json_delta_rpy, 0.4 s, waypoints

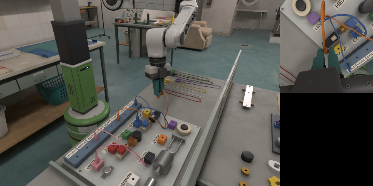R 724 -235 156, 12 -7 -99, -57 -82 -1, 12. Base. Camera 1000 -837 535, -45 73 -50, 85 52 -1

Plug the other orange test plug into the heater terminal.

{"arm": {"position": {"x": 51.8, "y": -88.2, "z": -11.8}, "rotation": {"roll": -12.0, "pitch": -16.8, "yaw": 10.6}, "grip": 0.00}}
